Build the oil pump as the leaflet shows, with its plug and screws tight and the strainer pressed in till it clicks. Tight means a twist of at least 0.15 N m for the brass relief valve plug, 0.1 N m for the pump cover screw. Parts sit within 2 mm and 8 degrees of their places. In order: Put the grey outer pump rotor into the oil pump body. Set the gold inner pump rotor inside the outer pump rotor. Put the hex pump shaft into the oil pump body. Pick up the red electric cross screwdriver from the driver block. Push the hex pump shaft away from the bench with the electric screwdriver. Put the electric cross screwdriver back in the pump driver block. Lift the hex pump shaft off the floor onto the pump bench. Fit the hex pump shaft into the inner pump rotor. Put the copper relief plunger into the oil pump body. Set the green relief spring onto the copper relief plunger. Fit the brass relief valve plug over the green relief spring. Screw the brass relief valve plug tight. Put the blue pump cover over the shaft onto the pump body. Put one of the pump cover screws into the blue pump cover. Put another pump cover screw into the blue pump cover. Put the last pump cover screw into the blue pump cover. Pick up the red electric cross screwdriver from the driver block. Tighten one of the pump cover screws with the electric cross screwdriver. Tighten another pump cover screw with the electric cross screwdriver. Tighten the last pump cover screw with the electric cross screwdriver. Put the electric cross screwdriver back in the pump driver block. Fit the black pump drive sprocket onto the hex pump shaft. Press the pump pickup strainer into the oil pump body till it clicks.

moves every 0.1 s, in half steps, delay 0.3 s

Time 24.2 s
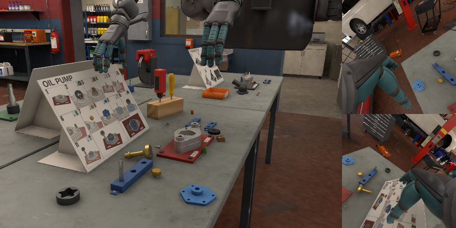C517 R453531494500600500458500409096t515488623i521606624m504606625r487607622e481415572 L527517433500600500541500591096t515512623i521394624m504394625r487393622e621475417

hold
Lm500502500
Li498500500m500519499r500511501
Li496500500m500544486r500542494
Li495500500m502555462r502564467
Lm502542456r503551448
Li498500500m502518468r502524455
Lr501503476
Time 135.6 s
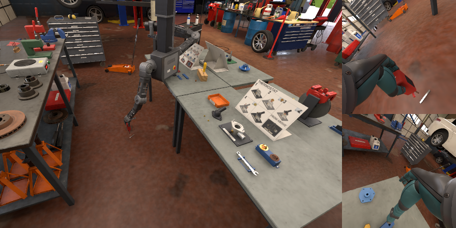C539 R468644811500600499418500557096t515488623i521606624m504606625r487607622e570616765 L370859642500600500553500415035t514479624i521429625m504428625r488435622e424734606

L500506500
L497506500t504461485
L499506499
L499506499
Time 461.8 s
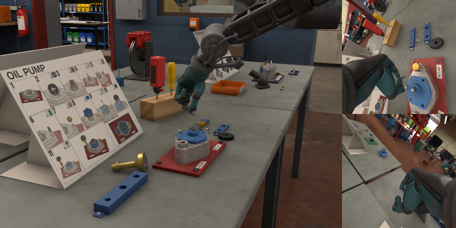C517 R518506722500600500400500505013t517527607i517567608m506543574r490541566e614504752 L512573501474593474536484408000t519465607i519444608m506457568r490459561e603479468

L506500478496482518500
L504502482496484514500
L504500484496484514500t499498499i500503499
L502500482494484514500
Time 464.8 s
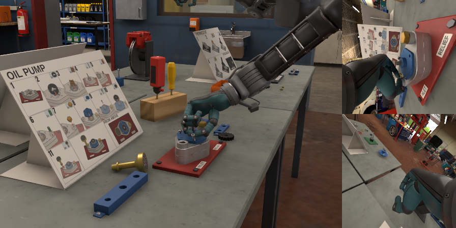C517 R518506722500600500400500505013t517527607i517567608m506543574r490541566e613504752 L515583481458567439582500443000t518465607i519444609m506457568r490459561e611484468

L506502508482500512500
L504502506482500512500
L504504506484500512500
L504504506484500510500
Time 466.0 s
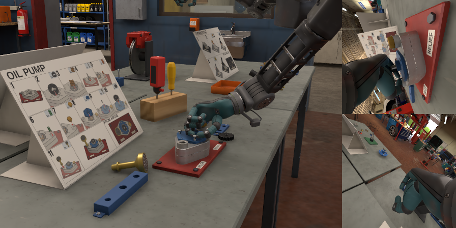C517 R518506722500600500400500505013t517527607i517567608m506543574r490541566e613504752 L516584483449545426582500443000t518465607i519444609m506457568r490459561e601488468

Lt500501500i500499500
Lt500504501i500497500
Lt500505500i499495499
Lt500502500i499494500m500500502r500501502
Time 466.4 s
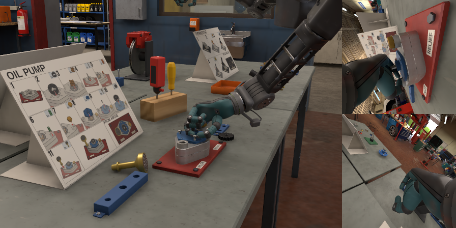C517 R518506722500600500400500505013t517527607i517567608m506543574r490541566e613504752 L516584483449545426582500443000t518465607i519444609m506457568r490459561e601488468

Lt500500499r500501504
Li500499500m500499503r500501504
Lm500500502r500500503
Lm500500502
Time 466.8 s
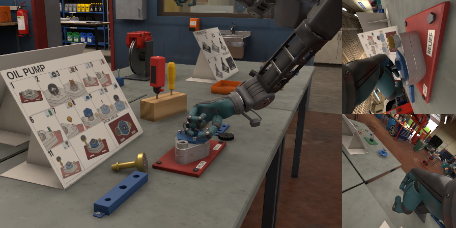C517 R518506722500600500400500505013t517527607i517567608m506543574r490541566e613504752 L516584483449545426582500443006t518469607i518440608m506457569r490459561e602488468

Lm500500502r500500501
Lm500500502
Lm500500502
hold
L500488500
L500466502
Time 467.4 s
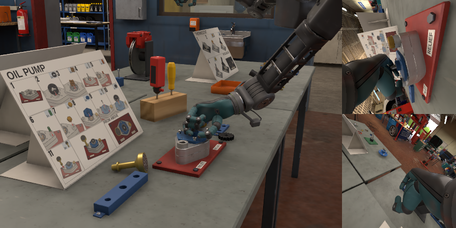C517 R518506722500600500400500505013t517527607i517567608m506543574r490541566e613504752 L516584483449545426582500443005t518468606i518438608m506457573r490460566e602488468

L502452512504492498500
L508452530512478492500
L512466554522462488500t500502500i500498499
L516482572532450488500
L520492580536444488500
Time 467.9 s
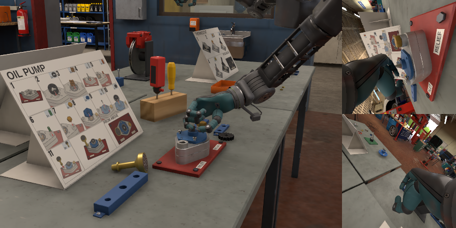C517 R518506722500600500400500505013t517527607i517567608m506543574r490541566e613504752 L516578483451546426583500445005t518468606i518438608m506457574r490460566e606486468

L522496582538440490500
L524496580540440494500
L524496578540440498500
L524496578540440502500
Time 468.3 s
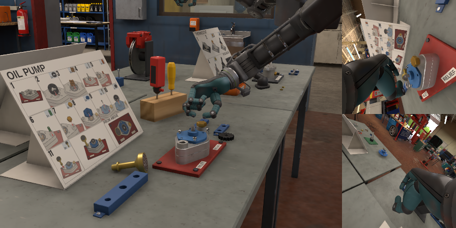C517 R518506722500600500400500505013t517527607i517567608m506543574r490541566e613504752 L521574496479563426596501473008t518470606i518437607m506457574r490460566e600487468

L526496578540440506500
L526498578538440510500
L528498574536440514500
L530498576536442518500
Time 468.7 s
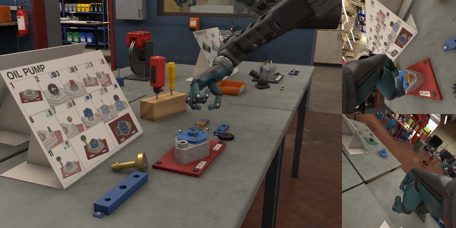C517 R518506722500600500400500505013t517527607i517567608m506543574r490541566e613504752 L527574512508582444599500514008t518470606i518436607m506457574r490460566e585490471

L532498576534442522500
L532500574530442524500
L532502574528442526500
L528516564522450524500
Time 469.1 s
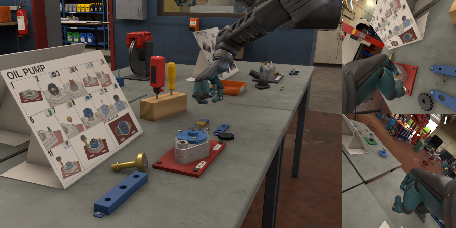C517 R518506722500600500400500505013t517527607i517567608m506543574r490541566e613504752 L532574527517593469587500548008t518470606i518436607m506457574r490460566e576494476

L522538548516462520500e462542538
L512558530508478512500
L504568512504490506500
L502564502
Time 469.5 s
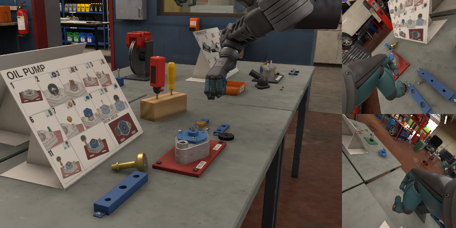C517 R518506722500600500400500505013t517527607i517567608m506543574r490541566e613504752 L539575544506600496559500581008t518470606i518436607m506457574r490460566e567501481

L502552500
L500532500
hold
hold
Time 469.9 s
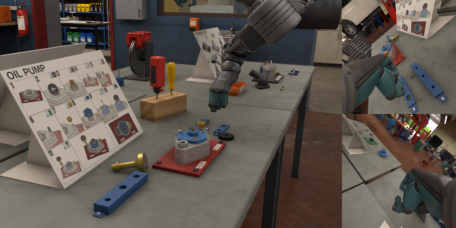C517 R518506722500600500400500505013t517527607i517567608m506543574r490541566e613504752 L540588548500600500550500587008t518470606i518436607m506457574r490460566e564508486

hold
hold
L488506496500510500500
L476514492498520500500
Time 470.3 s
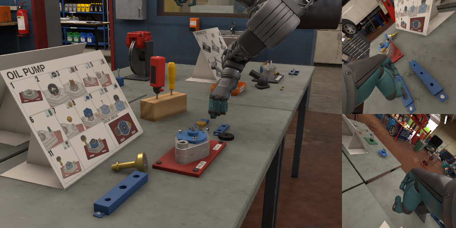C517 R518506722500600500400500505013t517527607i517567608m506543574r490541566e613504752 L540592548500600500550500587008t518470606i518436607m506457574r490460566e564510487

L464524488498528500500
L462530488500530500500
L472534490500520500500e500494498
L488534494500510500500e496502504
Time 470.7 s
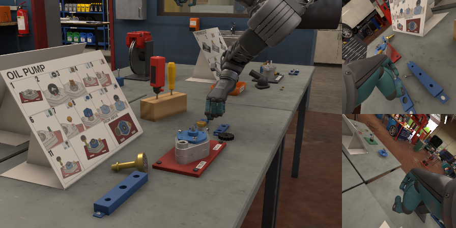C517 R518506722500600500400500505013t517527607i517567608m506543574r490541566e613504752 L537594547500600499558500582008t518470606i518436607m506457574r490460566e564509487

L496528500e494508508
L500520500
L500510500
hold
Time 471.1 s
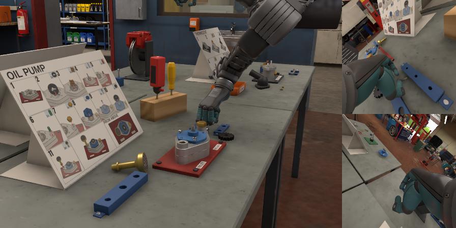C517 R518506722500600500400500505013t517527607i517567608m506543574r490541566e613504752 L532600546500600499567500574008t518470606i518436607m506457574r490460566e564508486

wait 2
L502500500
L502502500
L502504500
L500506500
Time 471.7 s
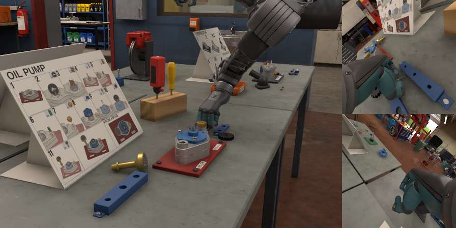C517 R518506722500600500400500505013t517527607i517567608m506543574r490541566e613504752 L533602546500600500567500574008t518470606i518436607m506457574r490460566e564510487

L500506500
L500506500
L500506500
L500506500
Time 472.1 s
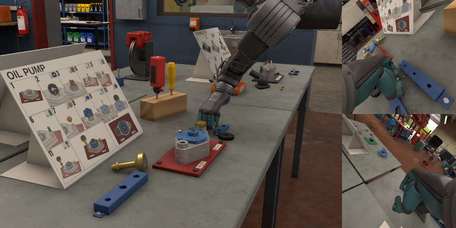C517 R518506722500600500400500505013t517527607i517567608m506543574r490541566e613504752 L533603546500600500567500574008t518470606i518436607m506457574r490460566e564510487

L500500500
hold
Li499500501
hold
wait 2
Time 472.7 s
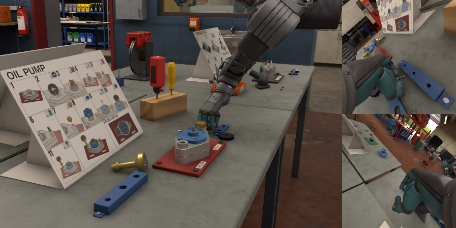C517 R518506722500600500400500505013t517527607i517567608m506543574r490541566e613504752 L533603546500600500567500574008t518470606i518437607m506457574r490460566e564510487

Lt500498500i500502501
Lt500495500i501505500
hold
Li501505500
Lt500498500i500505500
Lt499500500i499500500
Lt500501499i500501499m500500499r500500499
Lm500500497r500500497
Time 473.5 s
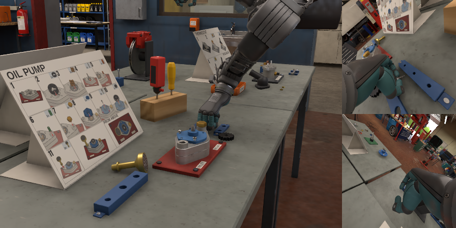C517 R518506722500600500400500505013t517527607i517567608m506543574r490541566e613504752 L533603546500600499567500574001t518465606i519442607m506457574r490460566e564510487

Lt500498499i500503499
L500498500i500502500m500500497r500500497
L500496502m500500497r500499498
L500490500r500499498
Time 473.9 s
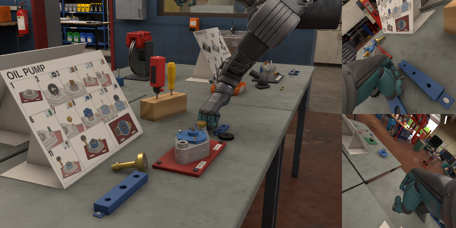C517 R518506722500600500400500505013t517527607i517567608m506543574r490541566e613504752 L533604546500600500567500574001t518466606i519443607m506456573r490460565e564510487

L500488500t501498499i501502499
L500490500m500500499
Lt500499500i500502500
L500498500
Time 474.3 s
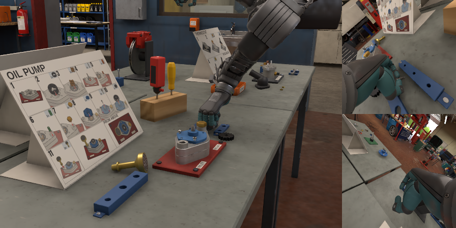C517 R518506722500600500400500505013t517527607i517567608m506543574r490541566e613504752 L533603546500600500567500574000t517465606i519444608m507456569r490459561e564510487

Lt500496501i500503501m500500506r500501505
Lt500496501i500503501
Li500503500
Lt500504500i499493500
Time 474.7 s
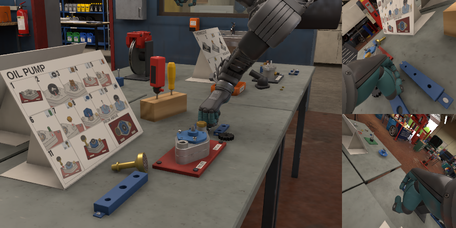C517 R518506722500600500400500505013t517527607i517567608m506543574r490541566e613504752 L533601546500600500567500574000t518464605i519446607m507456568r490459561e564510487

Lt500510501i499489499
hold
Lt500505500
hold
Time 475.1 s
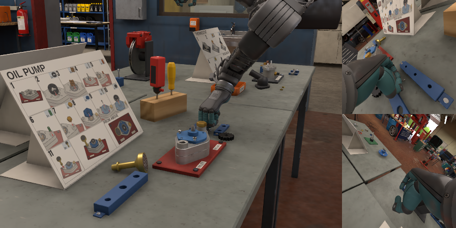C517 R518506722500600500400500505013t517527607i517567608m506543574r490541566e613504752 L533601546500600500567500574000t518461607i519447608m507457574r490460566e564509486

hold
hold
L500502500
L500506500
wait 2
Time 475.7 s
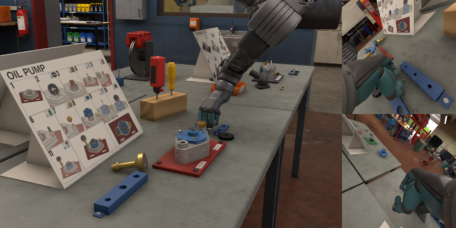C517 R518506722500600500400500505013t517527607i517567608m506543574r490541566e613504752 L533601546500600500567500574008t518469607i518437607m507456574r490460566e564509486

hold
L510466500
L520436502
L532438500
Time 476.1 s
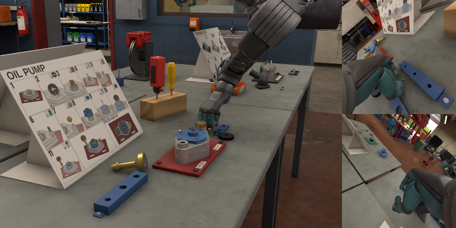C517 R518506722500600500400500505013t517527607i517567608m506543574r490541566e613504752 L533602546500600500567500574008t518469607i518437607m507456574r490460566e564510487

L536464500
L528486502
hold
hold
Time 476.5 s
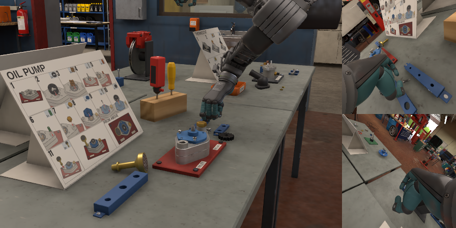C517 R518506721500600500400500505013t517527607i517567608m506543574r490541566e613504752 L536593546500600500567500574008t518469607i518437607m507456574r490460566e567507484

hold
L500482502502506500500
L500470502502512500500
L500490502500522502500e510482486
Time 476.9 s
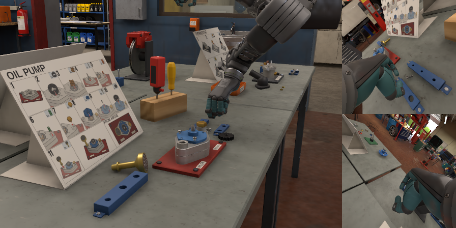C517 R518506722500600500400500505013t517527607i517567608m506543574r490541566e613504752 L540591546500600500567500574008t518469607i518437607m507456574r490460566e568507483

L500526502500528500500e504494496
L500530504500520500500
L500514502
hold
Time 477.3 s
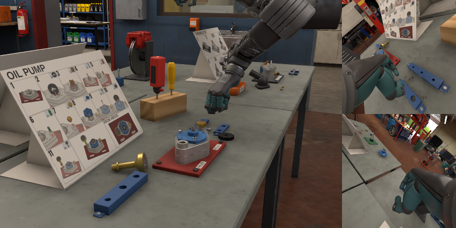C517 R518506721500600500400500505013t517527607i517567608m506543574r490541566e613504752 L540588546500600500573500568008t518469607i518437607m507456574r490460566e570504481

hold
hold
L488508502
L476516502
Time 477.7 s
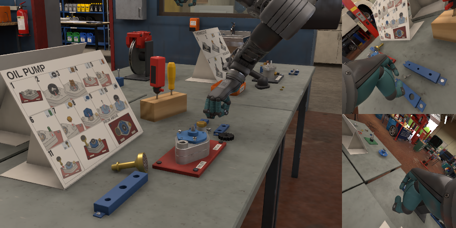C517 R518506722500600500400500505013t517527607i517567608m506543574r490541566e613504752 L540592547500600500579500562008t518469607i518437607m507456574r490460566e570504481

L466524504
L466530504500498500500
L474534504
L486532502
L496526500
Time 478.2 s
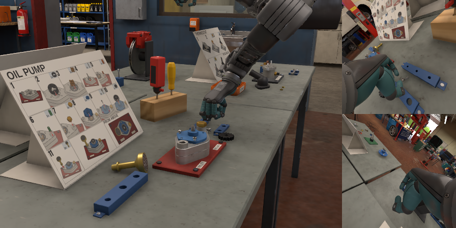C517 R518506722500600500400500505013t517527607i517567608m506543574r490541566e613504752 L536595547500600500579500562008t518469607i518437607m507456574r490460566e568505482

L502520498
hold
hold
hold
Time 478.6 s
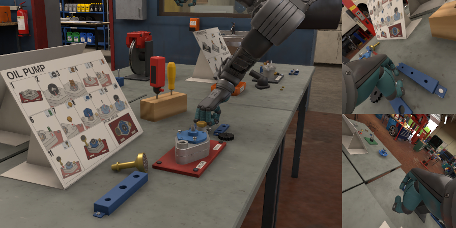C517 R518506722500600500400500505013t517527607i517567608m506543574r490541566e613504752 L532601548500600500578500562008t518469607i518437607m507456574r490460566e566508485

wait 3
L498502500
L498504500
L500506502
L500506502
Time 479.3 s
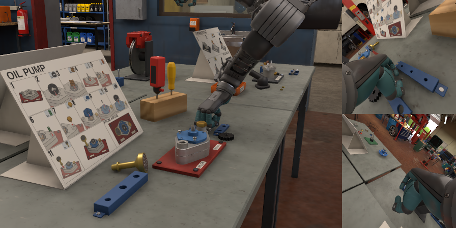C517 R518506722500600500400500505013t517527607i517567608m506543574r490541566e613504752 L532602548500600500578500563008t518469607i518437607m507456574r490460566e566509485

L500506500
L500506500
L500508500
L500500500i500500501
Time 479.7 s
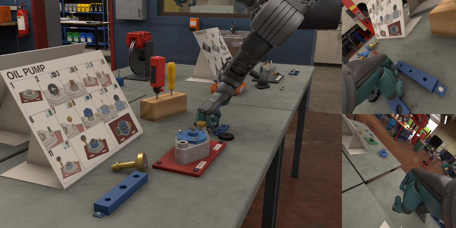C517 R518506722500600500400500505013t517527607i517567608m506543574r490541566e613504752 L532603548500600500578500563008t518469607i518437607m507456574r490460566e565509486

hold
hold
hold
hold
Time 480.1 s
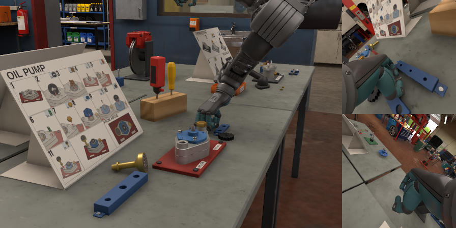C517 R518506722500600500400500505013t517527607i517567608m506543574r490541566e613504752 L532604548500600500578500563007t518469606i518437607m507456574r490460566e565510486

Li499499501
Lt500495500i500505500
hold
Li501505500
Lt500498500i501505500
Li501505500
Lt500499500i500505500
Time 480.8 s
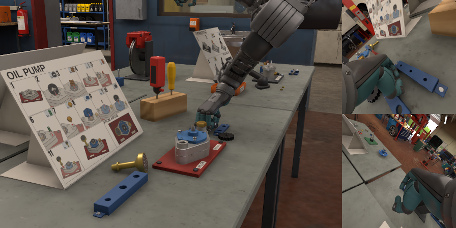C517 R518506722500600500400500505013t517527607i517567608m506543574r490541566e613504752 L532603548500600500578500563001t518465606i518441608m507456574r490460566e566510486

Lt500502500i500502500
Lt500499499i500502499m500500499r500500499
L500500500t500498499m500500497r500500497
L500496500
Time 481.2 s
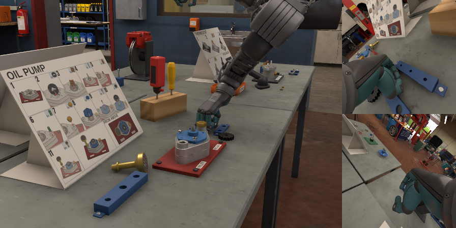C517 R518506722500600500400500505013t517527607i517567608m506543574r490541566e613504752 L532603548500600500578500563000t518464607i519447608m507456574r490460566e566510486

L500492500m500500497r500500497
L500488500i500502500m500500497r500499498
L500488500r500499498
Lt500498499m500500498
